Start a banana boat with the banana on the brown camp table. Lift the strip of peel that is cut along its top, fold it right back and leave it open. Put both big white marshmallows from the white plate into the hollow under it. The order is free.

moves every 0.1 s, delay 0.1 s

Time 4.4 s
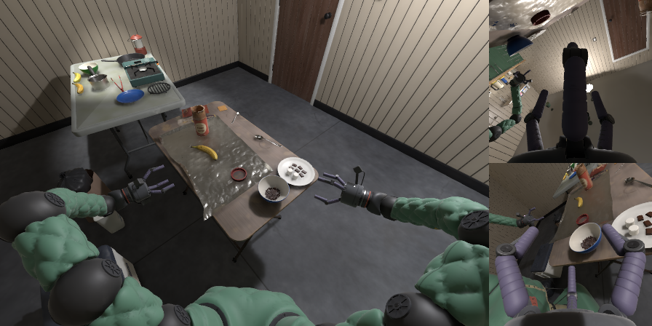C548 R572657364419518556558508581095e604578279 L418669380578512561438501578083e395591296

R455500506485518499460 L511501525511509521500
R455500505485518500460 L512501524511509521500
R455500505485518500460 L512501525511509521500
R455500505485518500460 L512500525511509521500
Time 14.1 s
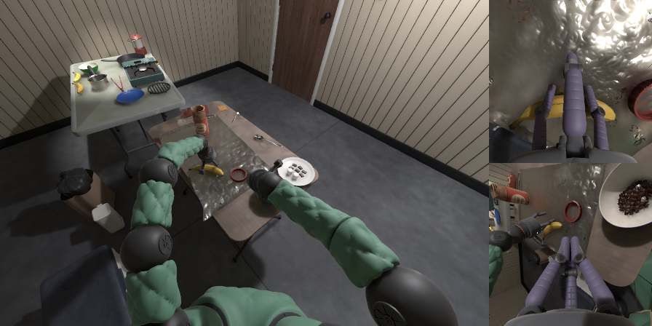C548 R508658373482570569593535488003e559586259 L456706434511593535596481520062e441609335

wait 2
R488505505503502500500 L500488503
R475511511506504500500 L499478506499500501500
R462518516509506500500 L494472504496502503500
R455519519511507501500 L488473498492504505500
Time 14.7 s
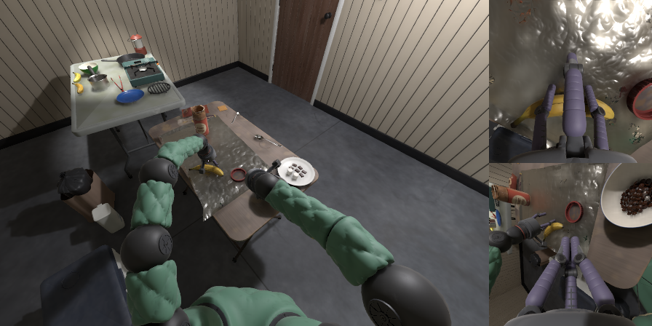C548 R506660375483569570593536487003e557587261 L456704434511593534596481520062e441608335

R450521521513508502500 L482478489488507508500
R446523523514508502500 L476480483485509510500
R443524524515509502500 L473483480483509511500
R444523524515509502500 L474485479483509510500
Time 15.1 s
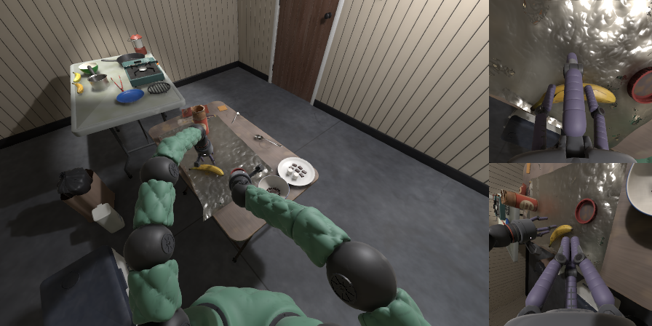C548 R491667381489560579591538484003e547592271 L451696433506597524598490516062e442608336

R446523523515509502500 L476487480485508510500
R450521522514508502500 L480488483487507508500
R453520520513507501500 L485490486490505506500
R454519520512507501500 L489492489493504505500
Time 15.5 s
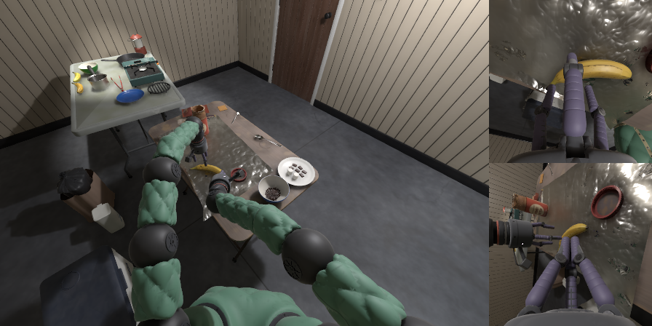C548 R474675389497548588589542481003e530603281 L444693427497600507600502508062e443610337

R456519519512507501500 L494495492495502503500
R457519518512507501500 L497497495
R460517516511507501500
R465515514510506501500
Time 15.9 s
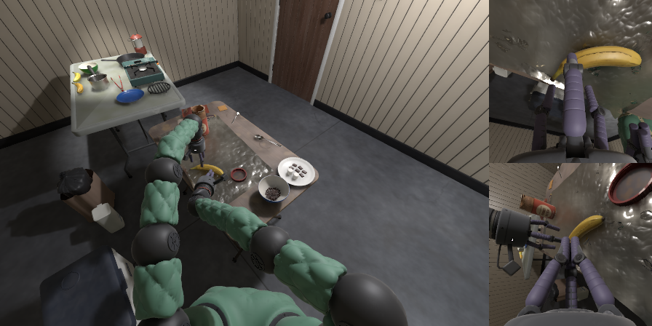C548 R459682396503536593587545479003e515617288 L441691424493600500600507504062e443612338

R474510510507504501500e469529514
R485506506e481518510
Re491506507
hold
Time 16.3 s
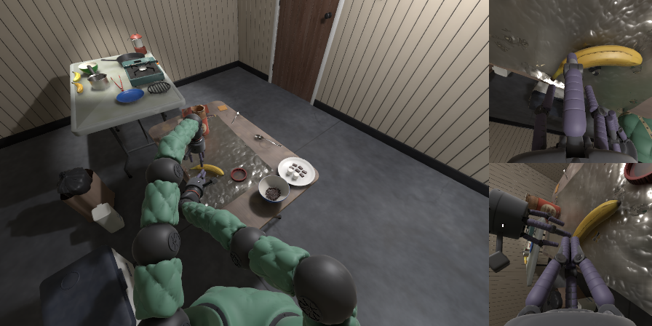C548 R450686400508528596585547478003e505627292 L441691424493600499600507504062e444612338

hold
R501498499501500500500
hold
R501498499
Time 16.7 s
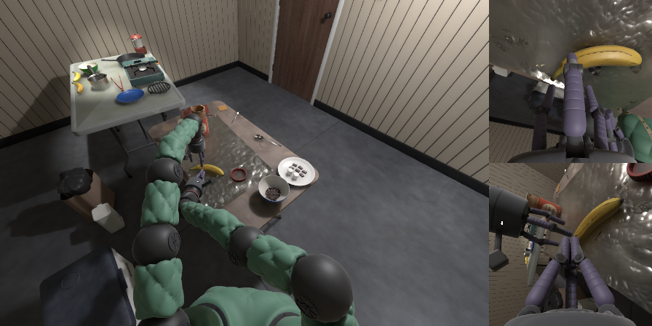C548 R449686400508528596585548479003e504627293 L441691424493600499600507504062e444612338

R500499500 L501498499500500500460
R496505506 L501502499500501500460
R491512514e487514515 L501507499500501500460
R486520522e481521522 L501511499
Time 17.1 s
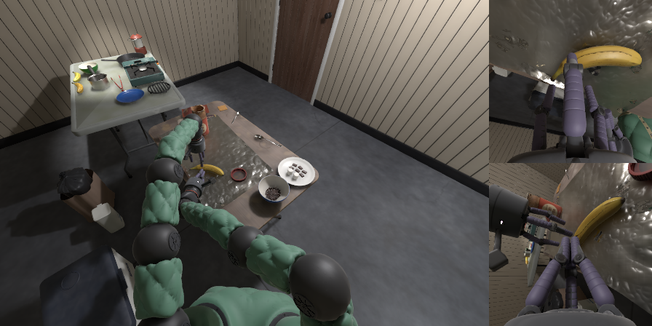C548 R448687401509527596585548479003e503628293 L441691424493600500600507504061e443612338

R483523527e478524526 L501512500500500500463
R485522525 L501511500
R488518521 L501509499
R492511513 L501508499
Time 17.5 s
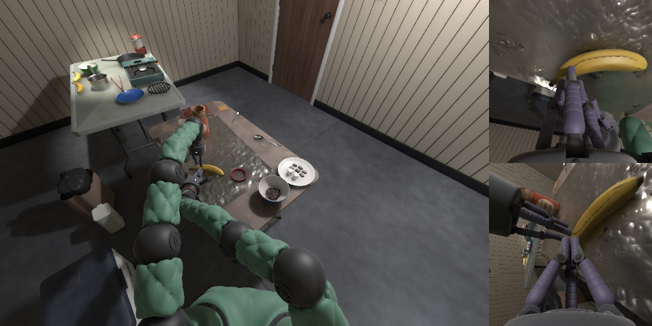C548 R443695409509527596585548478003e497635300 L441696424494600499600507503022e444615339

L501507498
L501507499
L501506498
hold
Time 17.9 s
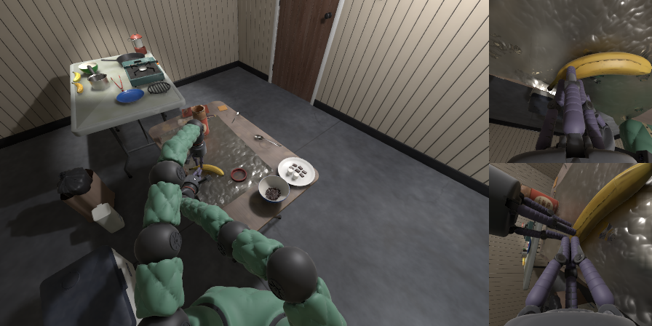C548 R442697412509527596585548479003e495640302 L441699424493600499600507503020e444616339

L501501499
hold
hold
hold
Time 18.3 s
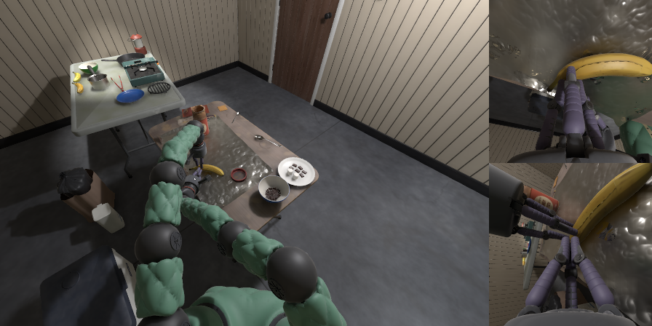C548 R442697412508527596585548479003e495640302 L441700425493600499600507503020e444617340

L501500498501500500489
hold
hold
hold
hold
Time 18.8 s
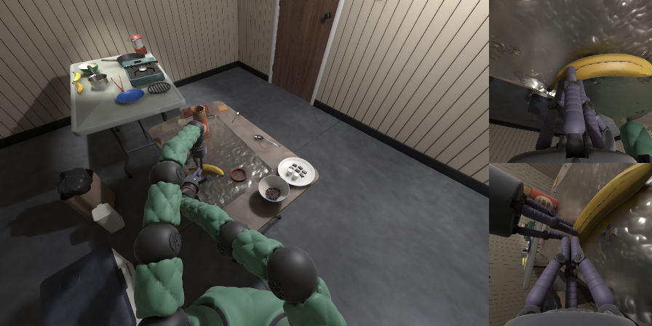C548 R442697412508527596585548479003e495640302 L441700425493600500600507504019e444617339

hold
hold
hold
L502497498501500503500
L503494498503500506500
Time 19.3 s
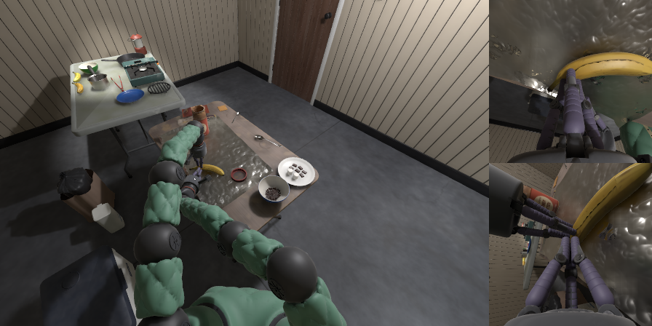C548 R441697412508527596585548479003e495640302 L441700425493600500600507504012e444616339

L505490498505500512500
L507487498506500516507
L508485497507500519500
L509486497507500520500
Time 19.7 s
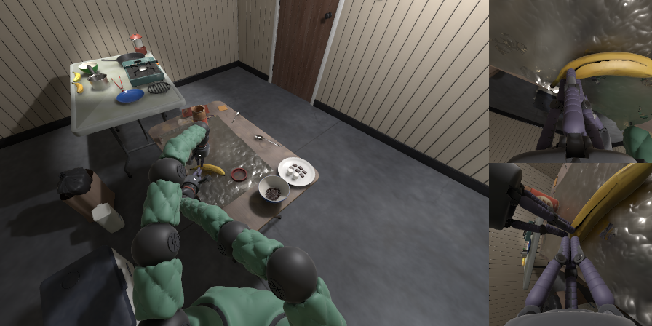C548 R442697412508527596585548479003e495640302 L442698424481598505598519504012e446612338

L509486496508500520500
R501498499 L510486496508500520500
R504498502 L510486496509501518500
R507498505 L510486496510502516500
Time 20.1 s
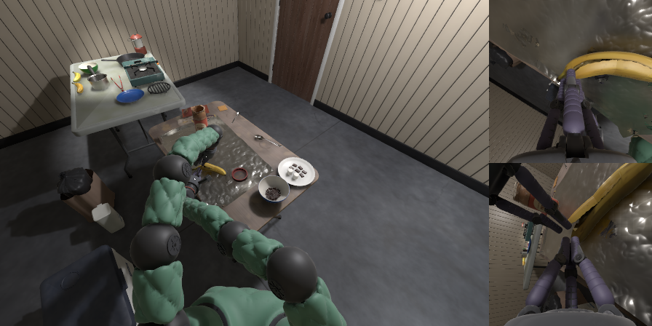C548 R441697412509527596585548479003e495640302 L445694423460591513592540507011e451606336

R513499512 L510486496510503512500
R519499517 L509487495509503509500
R523500522 L508488496507503505500
R525500523 L507491496505503502500
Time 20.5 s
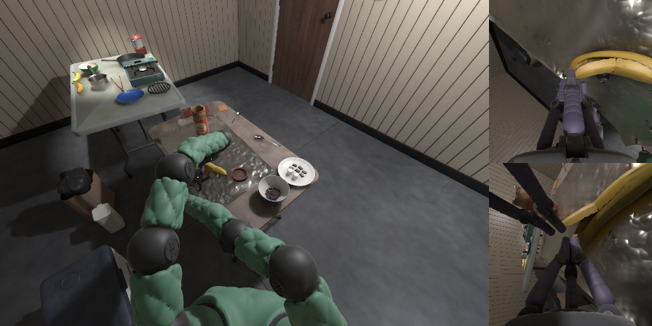C548 R445698416509527596585548479003e496640304 L448690423448582524586551509010e455602333

R523499522e512502514
R519499518e509498515 L503496497502502500500
R513498512 L501498498
hold
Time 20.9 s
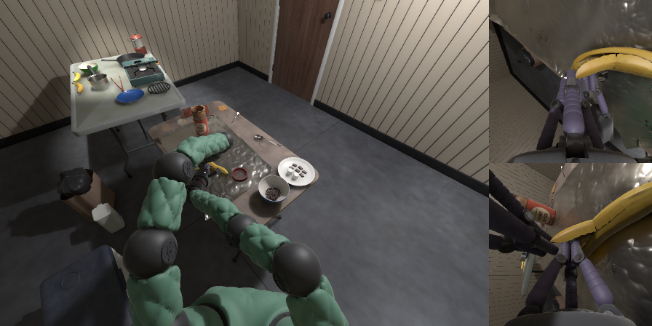C548 R452698423508527596585548479003e500640308 L449688422448581528585551509009e455599331

hold
hold
hold
hold
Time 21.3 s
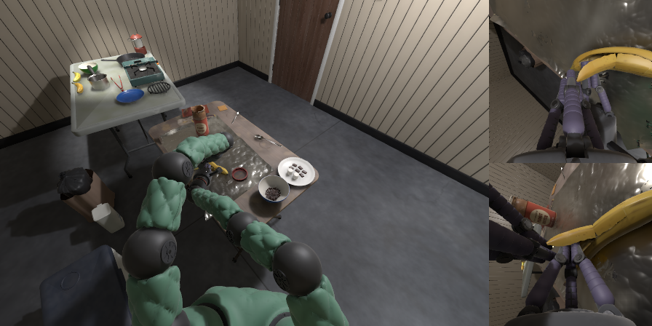C548 R453698424508527596585548479003e501639309 L449688422448581528585551509009e455598331

L500496500500500499520
L496489503501499496500
R502497499 L490480507502498491500
R509492497 L482470510502497486500
R518487496 L476465510502496482500
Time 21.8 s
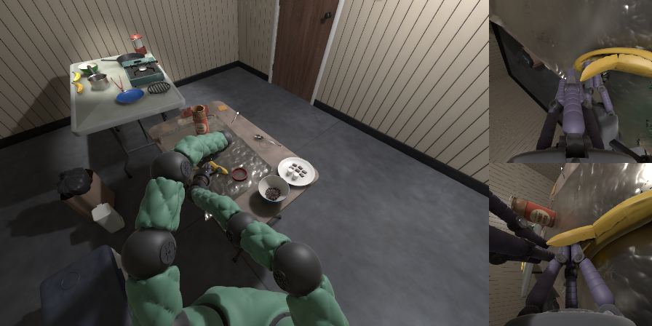C548 R453698424508527596585548479003e501639309 L448686423451582529587548510021e453597330

R526483494 L472466503503496480500
R529482494 L469470493503495479500
R530484491 L466476482503495478500
R530488488 L464479474503495478500
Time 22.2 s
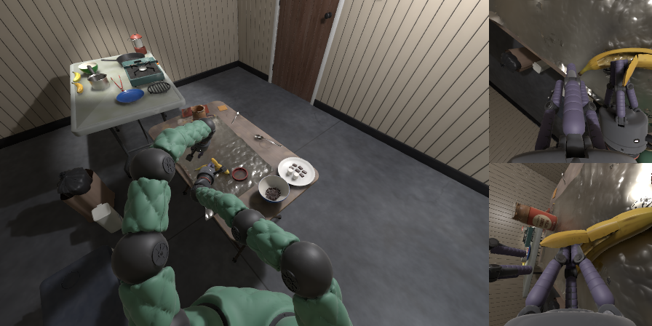C548 R459694422508527596585548479003e506633308 L439677425467590529594529515029e444590326

R531492485 L464482470503495478500
R530495483 L464483468503495478500
R528497483 L466485470503496479500
R524498485 L468485472502496481500
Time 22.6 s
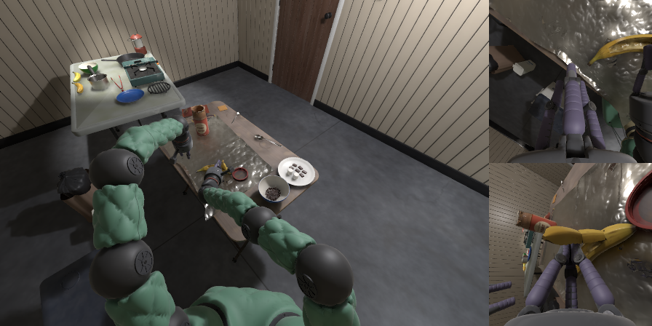C548 R468691419508527596585548479003e513626306 L428671417488594531598505521029e431581316

R517498490 L474488477502497484500
L481490483501498488500
L489494489
L495496494500499496500
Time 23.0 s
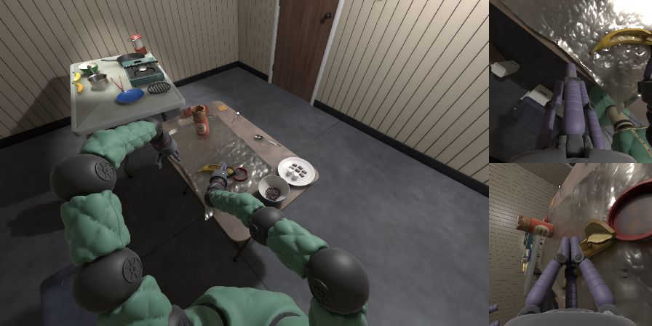C548 R475691415508527596585548479003e518623304 L419668409505594533596486524029e423577307

hold
hold
hold
hold
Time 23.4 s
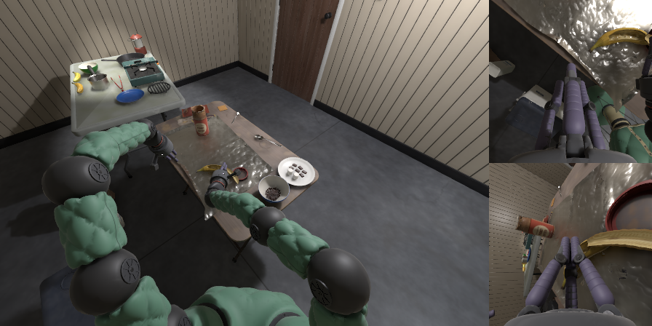C548 R475691415508527596585548479003e518623304 L417667408509594533595483525029e421576306

hold
hold
hold
hold
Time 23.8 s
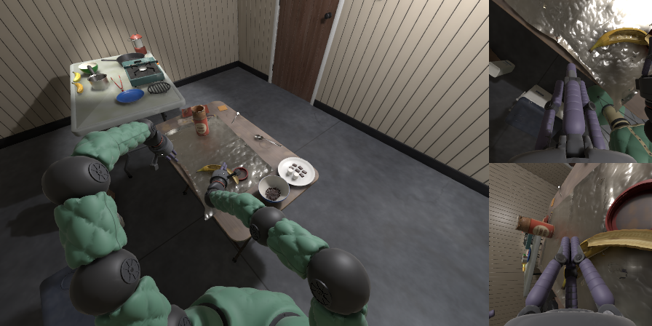C548 R475691415508527596585548479003e518623304 L417667408509594533595483525029e421576306

R504484498500500500540
R509471498499499500540
R522461498497495499540
R535463497493490498540 L501497499
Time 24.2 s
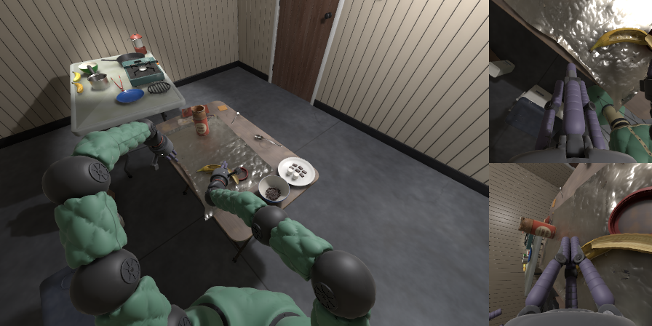C548 R476686415508528596585548479003e519620304 L417667408509594533595483525029e421576306

R547474496490485497540
R552484495488482497537
R554493494487480496500
R554497494486480496500
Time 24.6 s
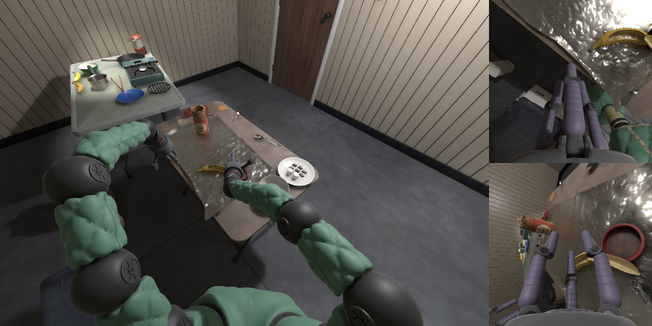C548 R490678414494537593589543488043e533607300 L417667408509594533595483525029e421577306

R554498494486480495500
R554499493486481493500
R554499493486482491500
R552499493487483490500
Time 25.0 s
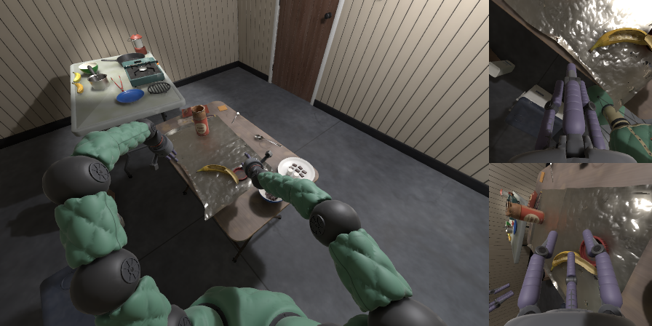C548 R506678413478551583593537502046e549600296 L417667408509594533595483525029e421577306

R546499494488485490500
R539499495490487491500
R534499496491489491500
R529499496492491492500
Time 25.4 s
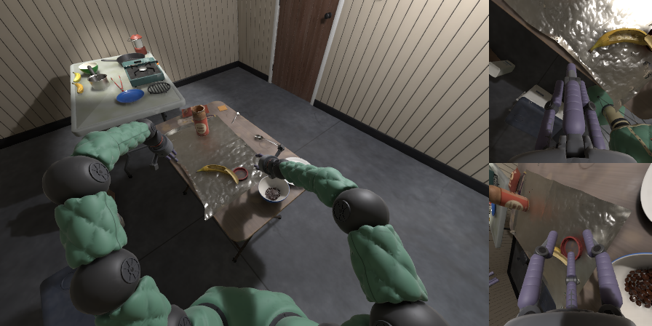C548 R520678411471564571595528514046e560592298 L417667408509594533595483525029e421577306

R526499496494492492500
R523499496494493493500
R522498496495494492500
R524498497495494491500
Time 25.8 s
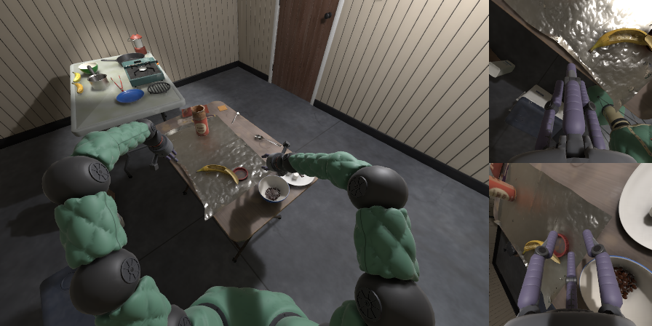C548 R528679410471571563596521521046e567582305 L417667408508594533595483525029e421577306

R530499496493492488500
R538498497492490485500
R542498496491489483500
R544498496490488481500
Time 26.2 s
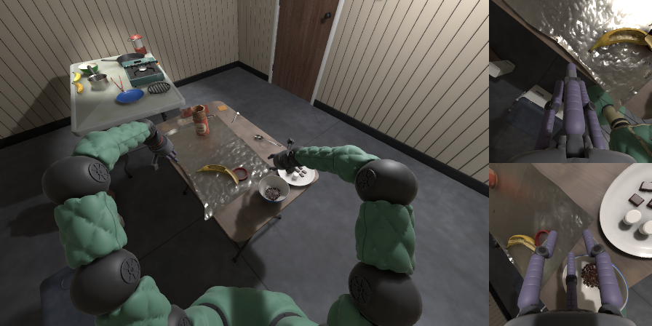C548 R537679409475580555595510529046e570579307 L417667408509594533595483525029e421577306

R544498496490488481500
R543499496490488481500
R543503497490488481500
R540510499491489482500
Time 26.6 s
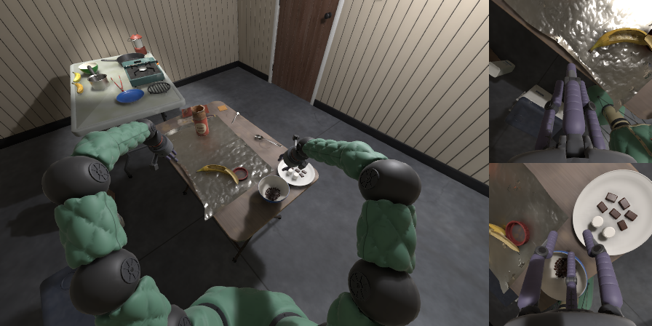C548 R551679408486589543591495541046e572580307 L417667408508594533595483525029e421577306

R533523505493490485500
R524533509495493489500
R514535511497496493500
R507529509
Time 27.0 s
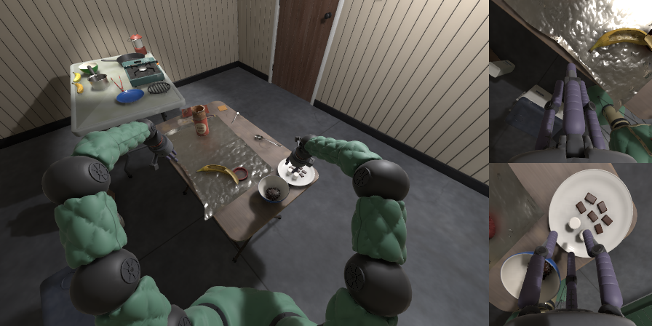C548 R561687410496594535584484551046e573585312 L417667408508594533595483525029e421577306

R502517506
hold
hold
R500499499
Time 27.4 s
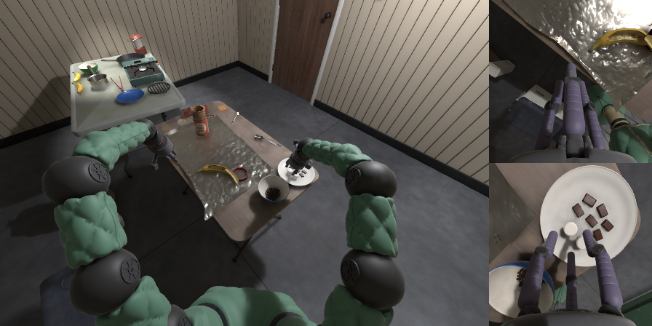C548 R562693412498594534584483552046e572591316 L417667408508594533595483525029e421576306

hold
R500499499
R500506503
R500517508
R500524511
R500526511
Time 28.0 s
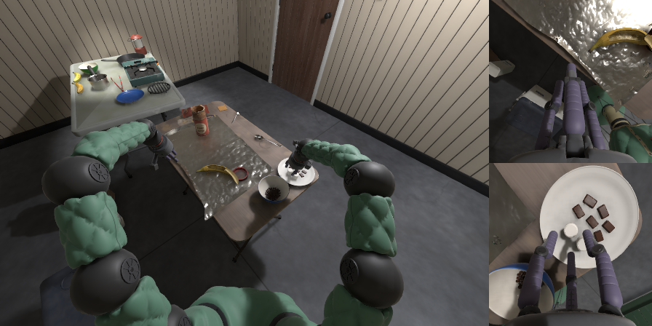C548 R562695413498594534584483552046e572592317 L417667408508594533595483525029e421576306

R500519507
R500510503
hold
hold
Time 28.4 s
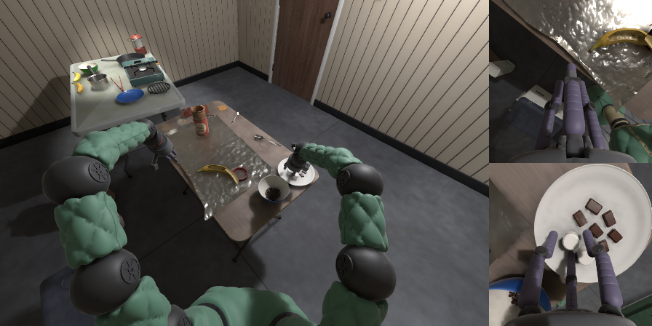C548 R562702416498594534584483552046e571599321 L417667408508594533595483525029e421576306

hold
R501499499500500500478
hold
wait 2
R500498499
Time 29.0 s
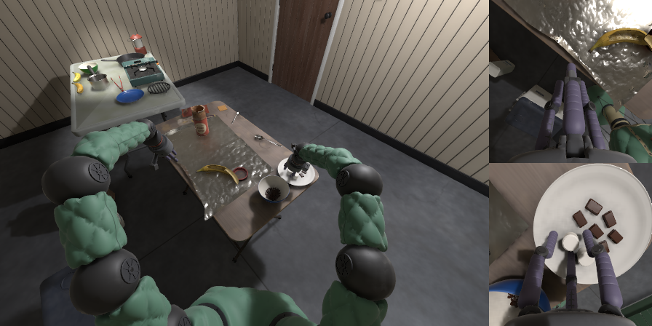C548 R562702416498594534584483552042e571599321 L417667408508594533595483525029e421576306

hold
hold
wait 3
R499485499
R496471499
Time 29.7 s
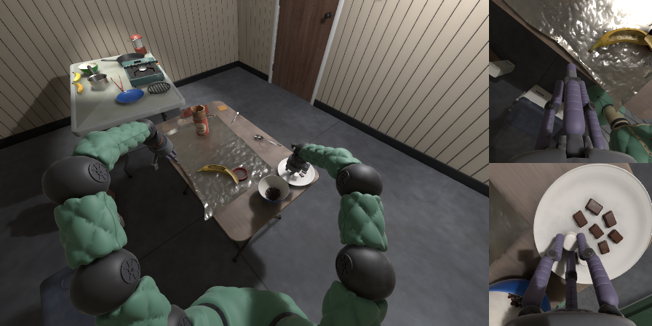C548 R562702416498594534584483552024e571599321 L417667408508594533595483525029e421576306

R492457500
R487451500500499501500
R475455500501497504500
R462462501502495508500
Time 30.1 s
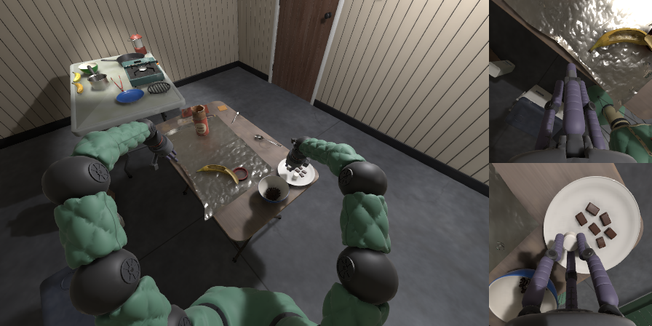C548 R559692417498594534584483552024e570593318 L417667408508594533595483525029e421576306

R446475502503494511500
R436485503504493514500
R430494503504492515500
R428497503504491516500
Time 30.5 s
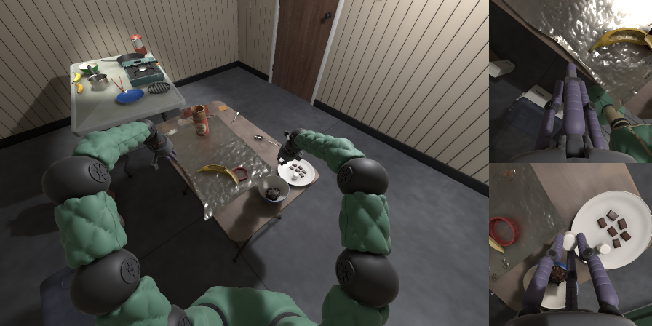C548 R545682417487592536582490556024e566589317 L417667408508594533595483525029e421577306

R427498503504491516500
R427498504505491516500
R427497504505491516500
R428498503505491516500
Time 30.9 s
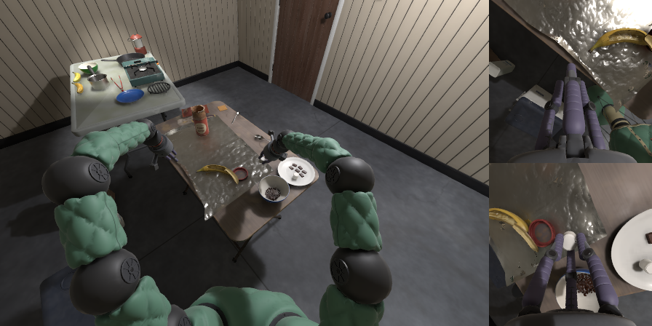C548 R522682419468587538577500564024e560590319 L417667408508594533595483525029e421577306

R428497503505491517500e478516515
R428498503505491517500
R428497503505491517500
R428498503505491516500
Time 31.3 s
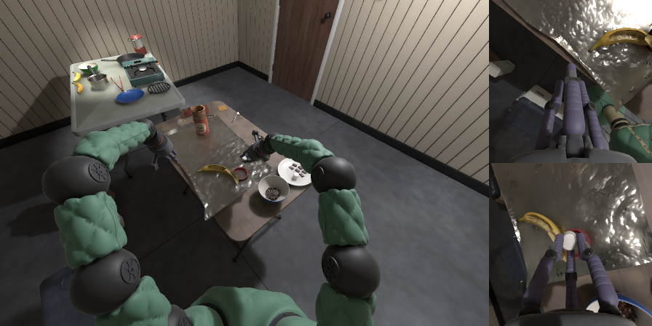C548 R499682420450578538569510571024e553594322 L417667408508594533595483525029e421576306

R428499503505492516500
R430503503504492515500
R435512503503494512500
R444520502502496508500
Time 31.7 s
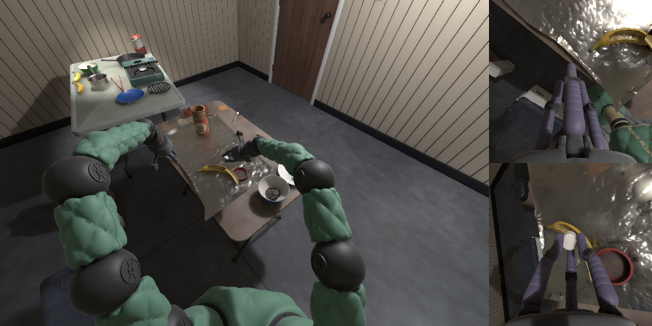C548 R476682421435567536560517578024e544601326 L417667408508594533595483525029e421576306

R457524501
R470521500
R483514500501500501500
hold
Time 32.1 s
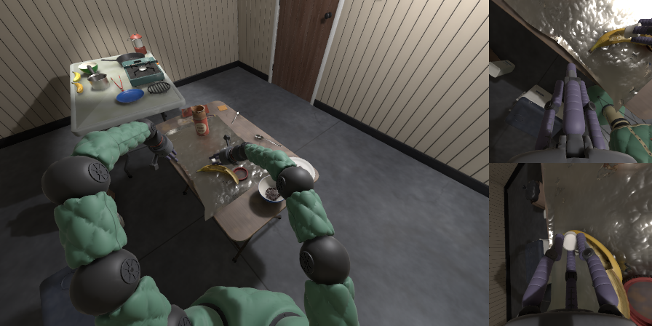C548 R460689422429562534556520580024e536612329 L417667408508594533595483525029e421576306

hold
R500499499
hold
hold
R500506499
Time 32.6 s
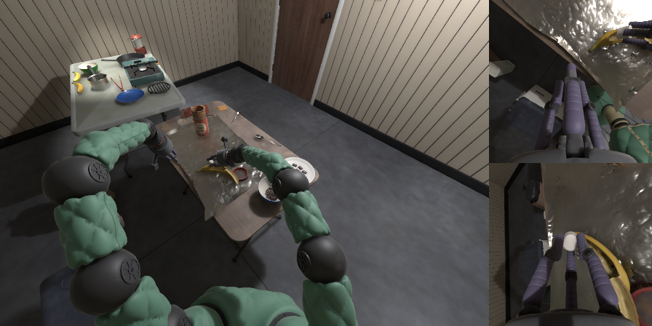C548 R458691422429561534556520580024e534614329 L417667408509594533595483525029e421576306

R500514499
R501519498
R501517498
R501510498
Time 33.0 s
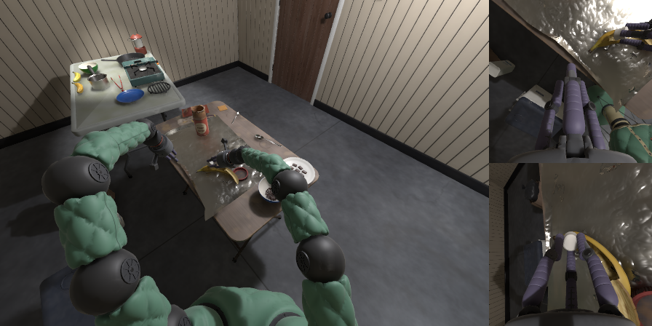C548 R458694422429561534556520580024e534616330 L417667408509594533595483525029e421576306

hold
hold
R501499499
hold
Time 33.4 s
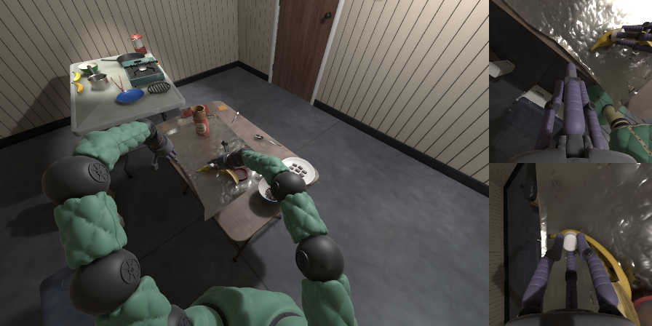C548 R458697422429561534556520580024e533618330 L417667408509594533595483525029e421576306

hold
R501498499500500500520
hold
hold
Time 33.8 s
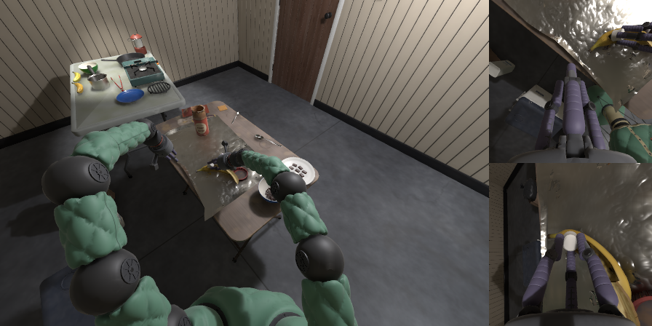C548 R458697422429561534556520580024e533618330 L417667408509594533595483525029e421576306

hold
hold
hold
hold
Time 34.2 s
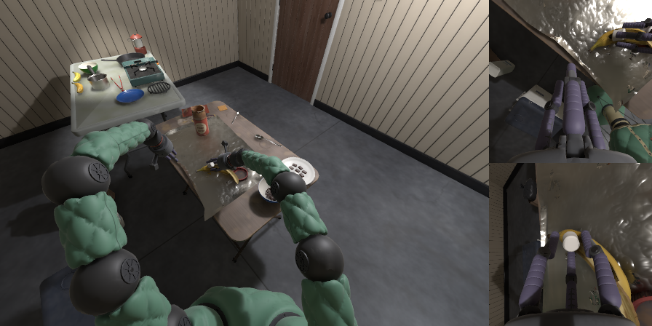C548 R458697422429561534556520580044e533618330 L417667408509594533595483525029e421576306

hold
hold
hold
R506488496
